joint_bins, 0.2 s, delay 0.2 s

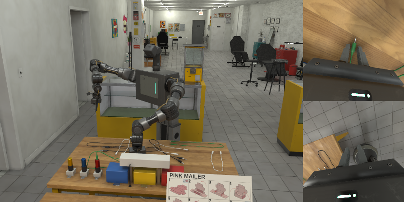R joints 115 54 -125 128 -75 -4 -145, 422 -392 203, 8 -12 -99, -82 -57 0, 23. L joints 79 36 -108 79 -62 6 10, 531 297 19, -9 -15 -98, -83 55 0, 23. Torso joints 842. Base. Camera 1532 1474 943, -66 -69 -30, -72 69 0

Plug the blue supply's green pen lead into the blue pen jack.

128 128 128 128 128 128 128 54 128 128 128 128 128 128 128 54 128 128 128 128
